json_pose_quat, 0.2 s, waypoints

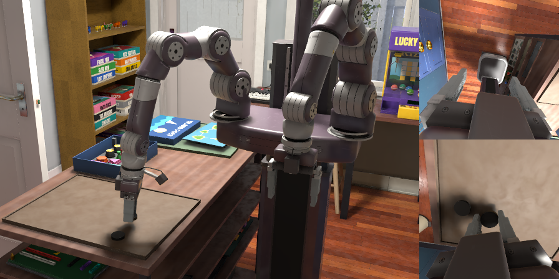R 392 -370 50, 4 -10 -99, -93 -37 0, 38. L 401 104 213, 0 0 -100, 0 -100 0, 94. Base. Camera 1451 322 738, -87 -36 -34, -39 92 2
{"right": {"position": [0.392, -0.370, 0.050], "rotation": [0.030, 0.828, -0.559, 0.042], "gripper": 0.038}, "left": {"position": [0.401, 0.104, 0.213], "rotation": [0.001, -1.000, 0.000, 0.001], "gripper": 0.094}, "base": [0.000, 0.000, 0.000]}

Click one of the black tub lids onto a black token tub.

{"right": {"position": [0.374, -0.385, 0.094], "rotation": [0.033, 0.825, -0.562, 0.041], "gripper": 0.028}, "left": {"position": [0.400, 0.104, 0.213], "rotation": [0.000, -1.000, 0.000, 0.001]}}
